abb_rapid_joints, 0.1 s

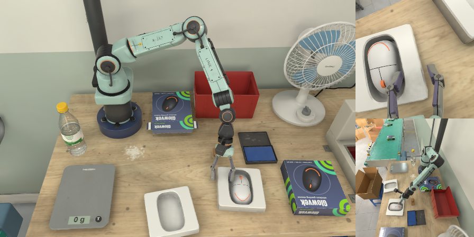R joints -2 65 -43 97 -10 19 -97, 351 -286 934, -6 -50 -87, -99 11 0, 47. Camera 181 -805 1714, 4 71 -70, 100 -5 0
MoveAbsJ [-2.4,65.0,-43.5,97.0,-9.6,19.1,-97.2], vmax, fine, tool0;
g_MoveTo 46.5;

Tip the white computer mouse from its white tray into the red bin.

MoveAbsJ [-2.2,65.4,-43.3,96.9,-9.6,18.7,-97.1], vmax, fine, tool0;
